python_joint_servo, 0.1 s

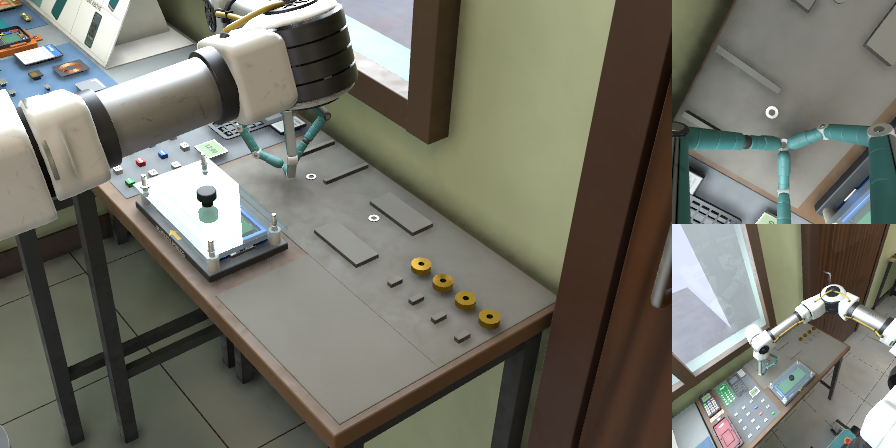R joints 103 3 -107 87 97 -74 -108, 590 134 -1, 1 0 -100, -98 -18 -1, 9, tips 0 -10 167, 10 6 168, -10 5 168. Torso joints 264. Base. Camera 42 -926 782, 42 69 -59, 86 -51 1
arm.servo_j([1.803, 0.053, -1.868, 1.522, 1.697, -1.289, -1.884])
arm.gripper.move(0.009)
arm.move_thumb(0.000, -0.010, 0.167)
arm.move_index(0.010, 0.006, 0.168)
arm.move_middle(-0.010, 0.005, 0.168)
torso.move(0.264)
base.move(0.000, 0.000, 0.000)

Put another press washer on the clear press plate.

arm.servo_j([1.882, 0.235, -1.869, 1.874, 1.680, -1.278, -1.723])
arm.gripper.move(0.000)
arm.move_thumb(0.000, -0.007, 0.165)
arm.move_index(0.004, 0.003, 0.165)
arm.move_middle(-0.004, 0.003, 0.164)
